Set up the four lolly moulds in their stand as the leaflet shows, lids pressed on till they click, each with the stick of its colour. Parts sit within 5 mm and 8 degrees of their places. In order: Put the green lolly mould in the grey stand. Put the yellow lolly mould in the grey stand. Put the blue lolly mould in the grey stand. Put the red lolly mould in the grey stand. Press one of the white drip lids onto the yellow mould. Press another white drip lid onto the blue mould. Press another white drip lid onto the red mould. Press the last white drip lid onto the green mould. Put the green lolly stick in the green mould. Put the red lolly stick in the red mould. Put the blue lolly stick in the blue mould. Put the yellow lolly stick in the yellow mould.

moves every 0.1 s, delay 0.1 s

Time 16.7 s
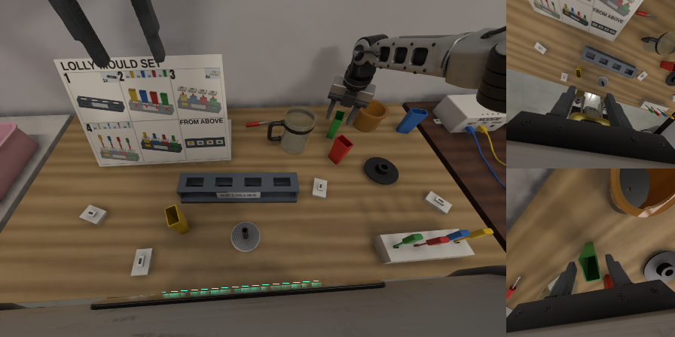C557 R572615371500600500591500458028e586533305 L465536306501600495598500518054e406474266 E496557

L491549483497494499500
L491549483497494499500e484521507
L492550483497494499500e483528511
R500498500 L492550483497494499500e482533512
R500487499500501500500e503488500 L492549484498494499500e481539512
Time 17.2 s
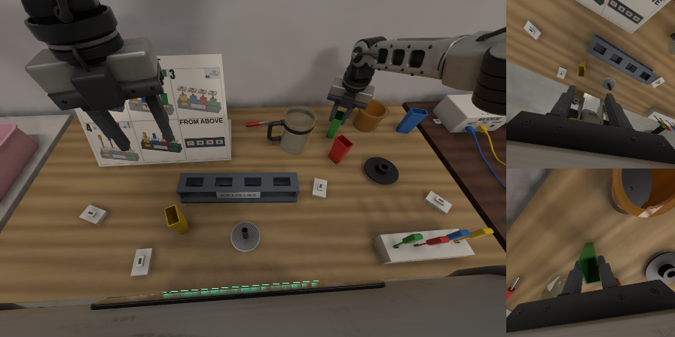C557 R572614371500600500591500458028e587533305 L460563297503599489596500529054e398487271 E496557

R500473498500504500500 L492549484498494499500e483541511
R498459493500510500500 L492550484498494499500e485541509
R496453486500516500500 L492549485497495499500e487541506
R493455476500518500500 L494545487498495499500e490538504
R489461467499518500500 L496540491499496499500e493533503
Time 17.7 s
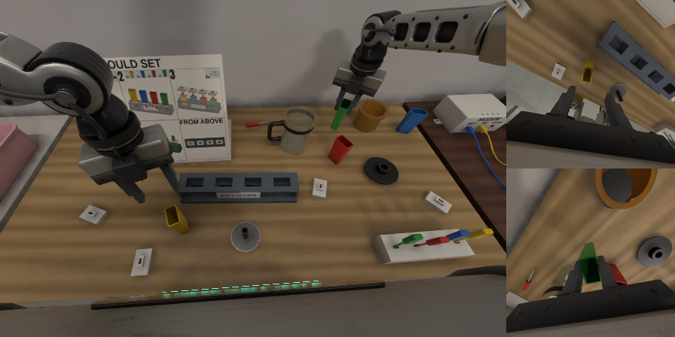C557 R571599368500600501584500446028e593521303 L457587289506599485592500538054e391505275 E496557

R484468460499519500500 L498531496e498526504
R480475456499519500500 L499522499500499500500e499519503
R477483455499519500500 L500511500
R473488455499519501500
R468493457500518501500
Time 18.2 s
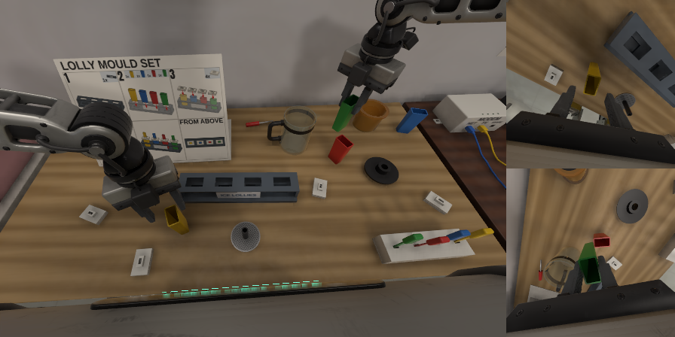C557 R560582345500600500558500418028e605506291 L456602287508598484591500542054e389517277 E496557

R464498459500518500500 L500500500
R460502462499519500500
R457504466499519500500
R455507470499519500500e473490517
R455511473499518500500e468491519
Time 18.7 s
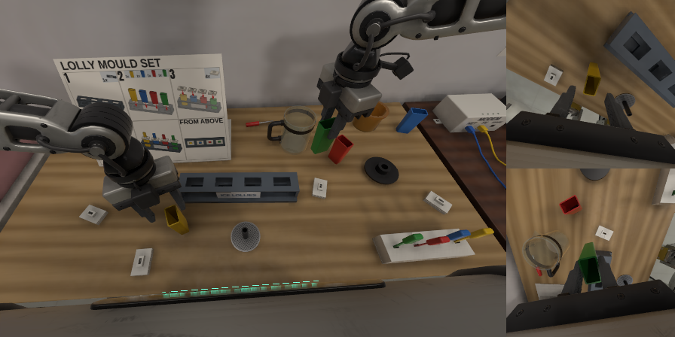C557 R542582326500600500530500405028e601502293 L456602287508598484591500542054e389517277 E496557

R457516477500518501500
R463521482500516501500
R477523490500510500500
R491522497500505500500
R499515499
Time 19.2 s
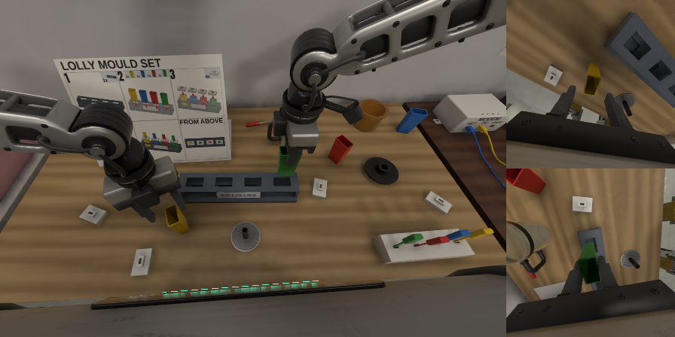C557 R522592315501600500501500400028e584503303 L456602287508598484591500542054e389517277 E496557

R501507500
hold
hold
R500500500
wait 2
R500504499
R500508498
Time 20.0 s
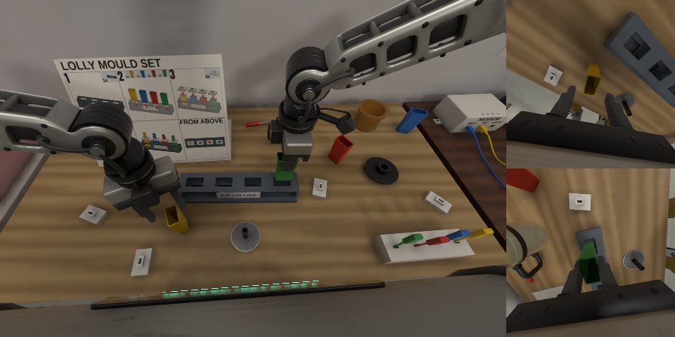C557 R522595315500600500500500400028e583505304 L456602287508598484591500542054e389517277 E496557

R500511498
R500512499
R500514500
R501517500
R501521500
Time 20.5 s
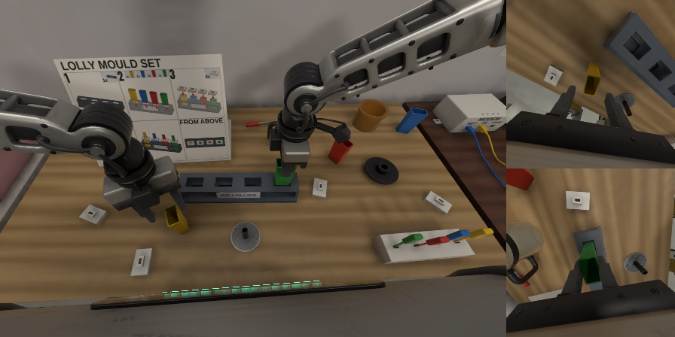C557 R522602314500600500501500400028e582509306 L456602287508598484591500542054e389517277 E496557

R500523500e501520504
R499519500e502520503
R500514500e500513502
R500511500e497507502
R500510500
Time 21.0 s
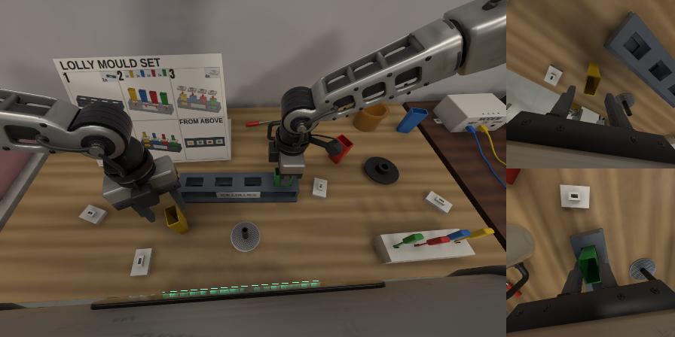C557 R522612314500600500501500400028e581517307 L456602287508599484591500542054e389517277 E496557

R500506500
hold
hold
R500500500
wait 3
R500500500500500500514
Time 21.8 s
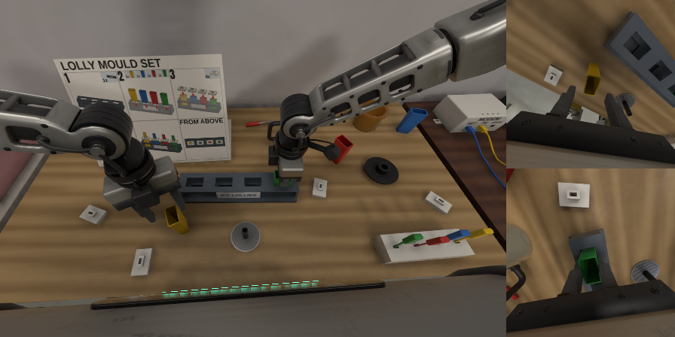C557 R522614314500600500500500400028e581518307 L456602287508598484591500542054e389517277 E496557

hold
hold
hold
R500495500 L500503500
R500484500 L501510499
R503475501499502501528 L501517498
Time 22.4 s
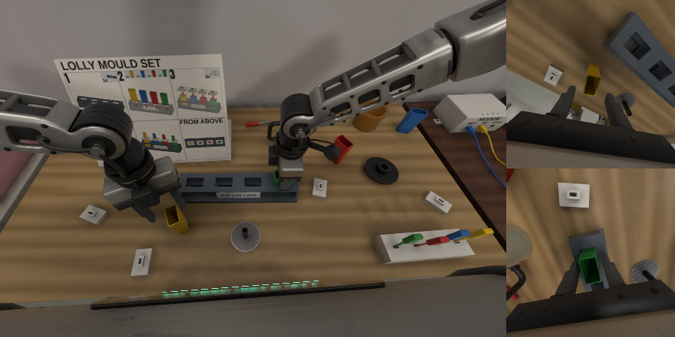C557 R522613314500600500501500400042e581517307 L456603287508598484591500542054e389518277 E496557

R511472506499506502500 L501520498e502516504
R521476511500511503500 L500520499e501518502
R530483516501515504500 L500518500e501515502
R537489520501517505500 L500513500500500500471e502510502
R539491522501518505500e540508475 L501506500
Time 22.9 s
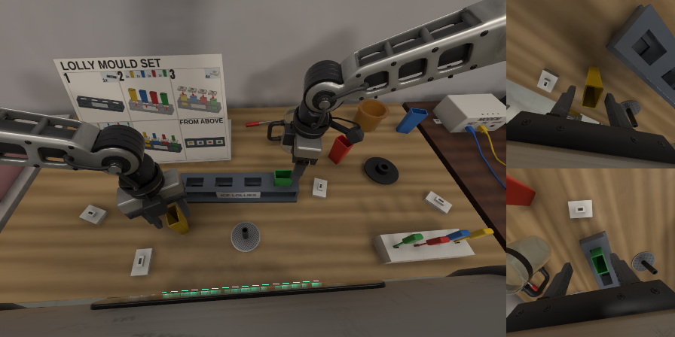C557 R530601319496600500486500401070e593511301 L456613286507598484591500542054e390525279 E496557

R540493522501518505500e537512474 L500502500
R540494522501518504500
R540495522502517504500
R540495522503517504500
R540495523503518504500 L500496500500499500500
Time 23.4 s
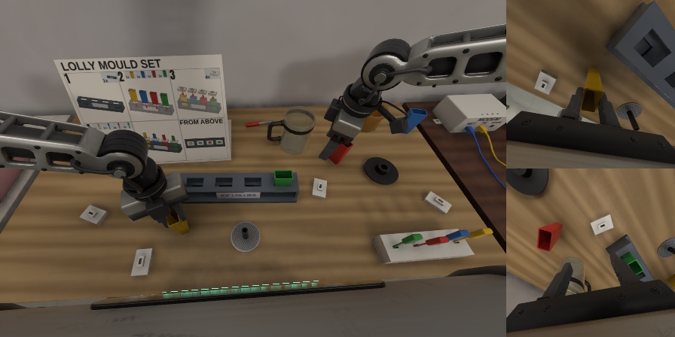C557 R554597332487599507451499413070e614516285 L456614286508598484591500542028e390526279 E496557

R540496523503518504500 L500486501500497500500
R540496523504518504500 L500477502500494500500
R541497522504518504500 L501476503500488500500
R541497523504518503500 L502478506500483500500
R541497523504518503500e506501490 L503480508500482500500
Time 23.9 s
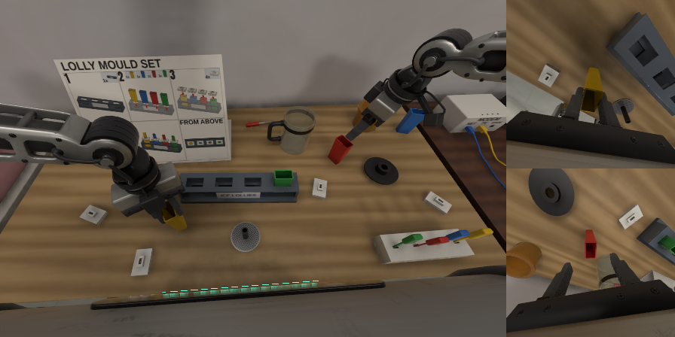C557 R576595344483597518425499434070e621519275 L456605287510598485584500554028e387522276 E496557

R541497523504518502500 L503481511500482500500
R541497523505518502500 L504483513499482500500
R541499523505518502500 L504484516500481500500
R543499524505518502500 L504485517500481500500
R542498523505518501500 L505486518500482500500
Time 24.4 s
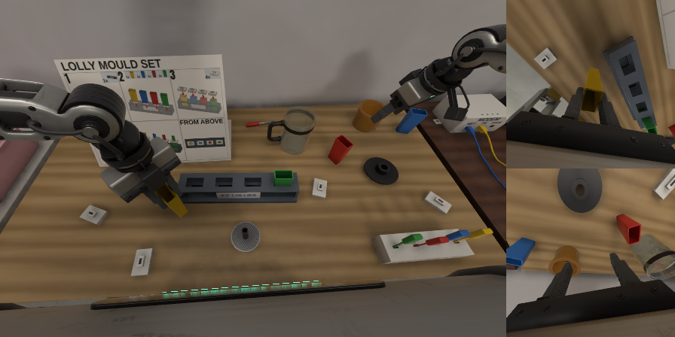C557 R598593356487594531407499462070e623520273 L458596294514598490561500579028e387518274 E496557

R542498523506518501500 L505488518500482500500
R542500523506517501500 L505489519500482500500e505492505
R543501523505518500500 L505490520500482500500e505491505
R543501523505518500500e491501514 L505492521500482500500
R543502523506518499500 L505494521500482500500
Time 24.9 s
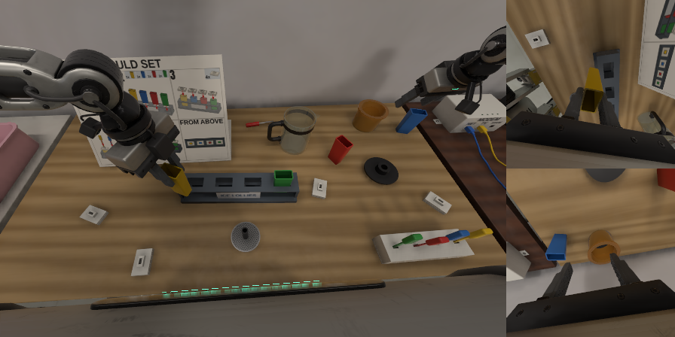C557 R621593369497591542400499495070e620522277 L461589304517598494531500595028e390514277 E496557

R540504521506517499500 L505497521500482500500
R534511517504515499500 L505502519500482500500
R525516513503511499500 L503509515501485500500
R512519507502506499500 L501516508501492500500
R503517502 L500517502500497500500
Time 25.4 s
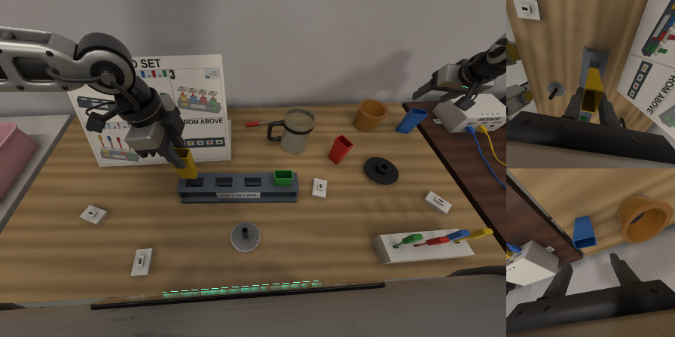C557 R638597378509587548402499520070e615527285 L463590314517598500502500600028e393515281 E496557

R500509500 L500511500
L500505500
hold
R500500500
hold
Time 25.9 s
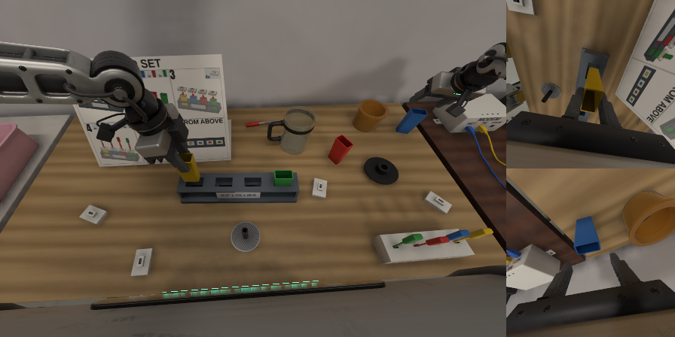C557 R639602378511587549402500522070e613530286 L463595314517598500499500600028e393517282 E496557

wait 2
L500504500
L501509499
L501512499
L500512500
L500515500
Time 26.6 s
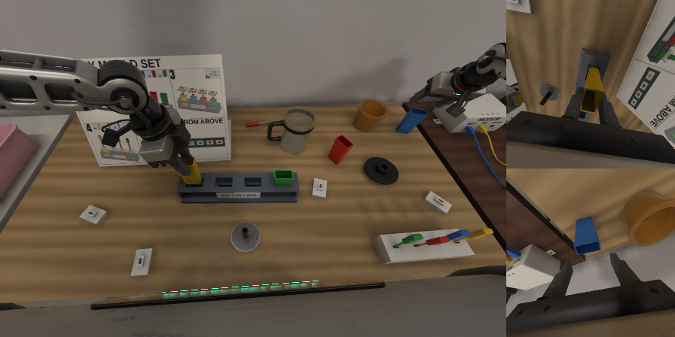C557 R639602378511587549402500522070e613530286 L463599314517598500500500600028e394519282 E496557

L500518500
L500521500
L500521500e505507505
L500518499
L500513500
